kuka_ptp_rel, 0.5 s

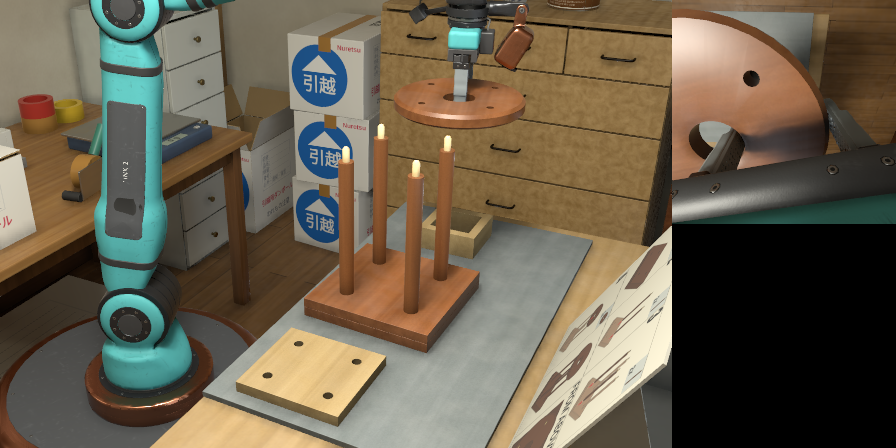R joints -35 1 87 0 92 11, 560 348 256, 0 0 -100, -41 91 0, 81. Camera 1195 -793 659, -56 70 -45, 78 62 -1

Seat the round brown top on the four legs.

PTP_REL {A1 9.48, A2 -1.52, A3 -2.87, A4 0.49, A5 4.31, A6 -2.05}
GRIP(70.8)
